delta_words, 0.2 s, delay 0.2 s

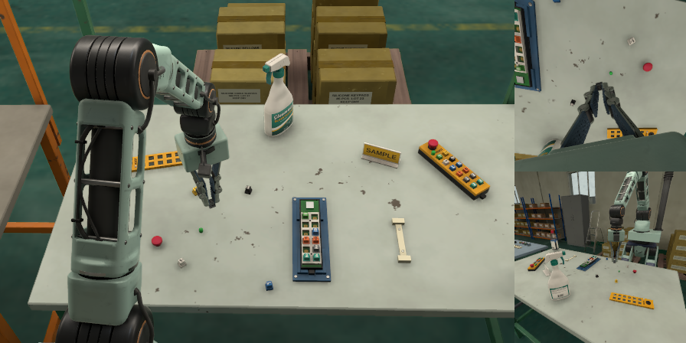R -137 980 842, 1 100 1, -92 1 -40, 11. Base. Camera 1085, -2 73 68, 100 3 0

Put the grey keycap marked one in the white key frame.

R right 90 down 1 near 40 cw 12 tipright 1 close 3
